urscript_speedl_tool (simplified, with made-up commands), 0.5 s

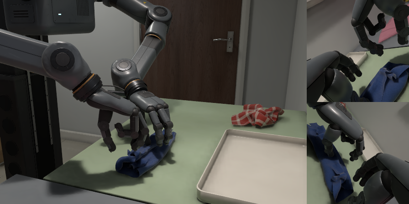R -68 258 600, 7 100 -3, 98 -6 17, 32, tips 17 22 124, 26 71 125, 6 71 125, -13 40 66. L 2 283 683, 21 94 -28, -57 35 74, 47, tips 17 -15 124, 26 -79 124, 6 -79 125, -13 -40 66. Base. Camera 333, 0 26 97, 100 0 0

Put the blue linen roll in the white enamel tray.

right: speedl(in_tool([0.000, 0.000, 0.000, 0.00, 0.00, 0.00]), a=5)
right: rq_move(181)
right: set_thumb([0.000, 0.003, 0.000])
right: set_index([0.001, -0.001, 0.000])
right: set_middle([0.000, -0.001, 0.000])
right: set_ring([0.000, 0.000, 0.002])
left: speedl(in_tool([-0.080, 0.062, -0.074, -0.30, -0.03, -0.11]), a=5)
left: rq_move(177)
left: set_thumb([0.000, -0.018, 0.000])
left: set_index([-0.002, 0.019, 0.000])
left: set_middle([0.000, 0.019, 0.000])
left: set_ring([0.000, 0.000, 0.000])
set_base([0.000, 0.000, 0.000])
